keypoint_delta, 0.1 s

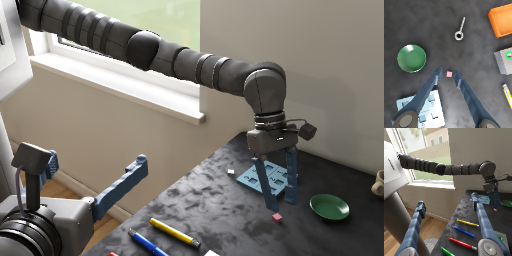R -142 294 416, 15 13 98, 99 -3 -15, 124. L 191 502 575, 17 92 -35, -90 0 -44, 32. Camera 553, 0 49 87, 100 0 0

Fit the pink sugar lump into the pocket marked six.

R500500500 L498511492
